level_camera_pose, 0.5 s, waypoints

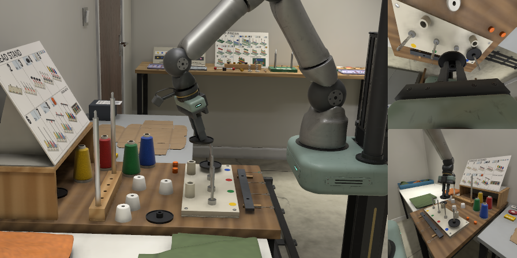R 28 383 1326, 31 94 14, -42 0 91, 16. Camera 1353, 1 27 96, 100 -2 0
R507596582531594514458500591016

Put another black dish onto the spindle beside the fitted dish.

R515600590531594514459500591011
